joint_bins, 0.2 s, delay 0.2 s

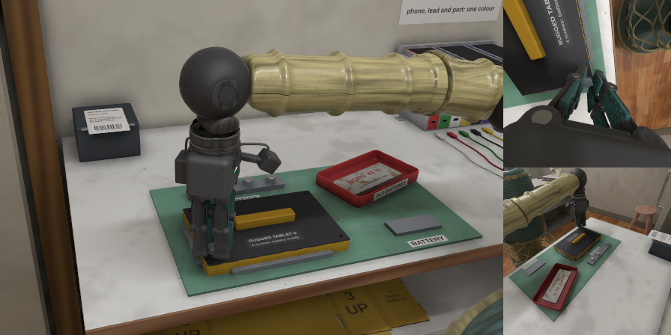R joints 101 20 96 112 -77 -95 -148, 569 110 59, -1 0 -100, -87 49 1, 13. Torso joints 394. Camera -31 285 513, 82 -31 -47, -33 -94 5

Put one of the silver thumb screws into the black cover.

127 128 127 129 127 129 128 17 128
